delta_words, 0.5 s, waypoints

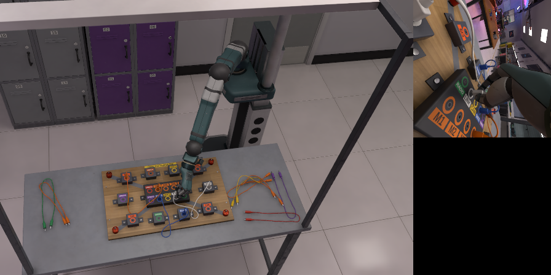R 36 1782 1114, -51 84 -17, 23 -6 -97, 0, tips 13 39 123, 16 58 125, 7 45 63. Base. Camera 1846, 8 77 63, 100 -10 0

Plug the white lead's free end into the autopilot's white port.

R right 1 down 8 away 5 tipaway 1t505517493i503480491m500500499 B500500500
